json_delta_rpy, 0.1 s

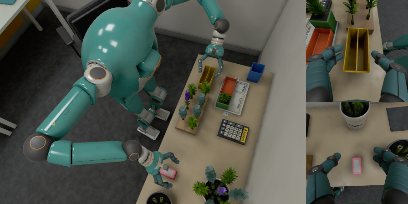R 461 -393 921, 59 6 -80, 9 -100 0, 80, tips 0 -49 145, 12 48 146, -12 48 146. L 394 159 865, 8 -72 -69, -100 -10 -1, 69, tips 0 44 146, 12 -42 147, -12 -42 147. Base. Camera 565 -467 1854, -32 31 -89, 86 48 -14

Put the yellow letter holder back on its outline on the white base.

{"left": {"position": {"x": 0.3, "y": -0.3, "z": -2.0}, "grip": 0.48, "thumb": {"thumb_x": 0.0, "thumb_y": -3.1, "thumb_z": 0.0}, "index": {"index_x": 0.0, "index_y": 2.7, "index_z": 0.0}, "middle": {"middle_x": 0.0, "middle_y": 2.7, "middle_z": 0.0}}}
